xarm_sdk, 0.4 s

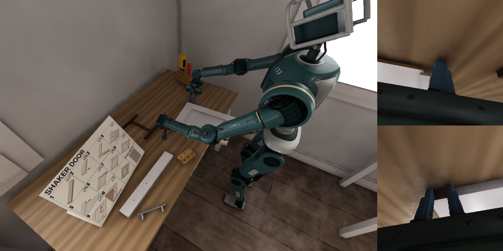R 594 -89 818, -3 42 -91, -100 -7 0, 24. L 574 204 816, 5 -50 -87, 100 8 1, 0. Base. Camera 137 825 1719, 30 -58 -75, -88 -48 2
right.set_servo_cartesian([593.7, -88.7, 817.6, -180.0, 25.0, -85.7])
right.set_gripper_position(182)
left.set_servo_cartesian([574.3, 203.6, 816.0, 179.5, 29.9, 94.3])
left.set_gripper_position(0)
base.move(0.0, 0.0, 0.0)

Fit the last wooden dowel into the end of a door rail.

right.set_servo_cartesian([592.4, -76.9, 817.8, -180.0, 24.9, -85.7])
left.set_servo_cartesian([575.9, 187.6, 816.8, 179.5, 29.9, 94.3])
left.set_gripper_position(2)
